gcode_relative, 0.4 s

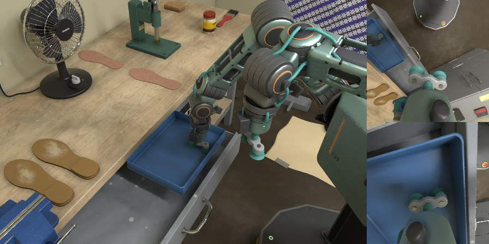R 471 -312 755, -1 0 -100, -70 71 1, 0. L 459 13 1086, 0 0 -100, 0 100 0, 40. Camera 724 447 1599, -18 -72 -67, -97 25 0

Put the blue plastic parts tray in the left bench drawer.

T1 G91 G1 X0.2 Y-0.3 Z-76.3
